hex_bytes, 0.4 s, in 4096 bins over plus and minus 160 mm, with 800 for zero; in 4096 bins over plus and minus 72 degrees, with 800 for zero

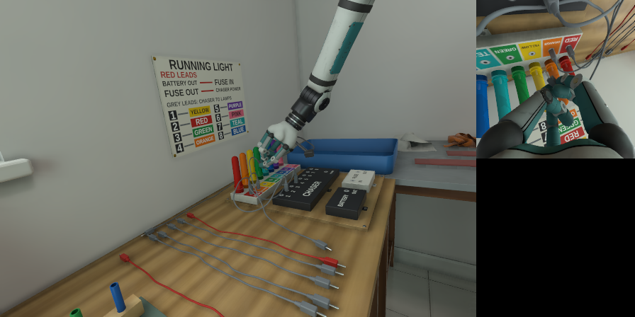R 51 200 711, -69 72 8, -72 -69 -5, 19, tips 0 29 99, 12 -2 146, 11 -9 117, -1 -10 117, -11 -2 145. Base. Camera 319, -3 24 97, 99 13 0

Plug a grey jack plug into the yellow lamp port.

A53A657A38788E651AE12800800800800800800800800800800800800800800800800800800
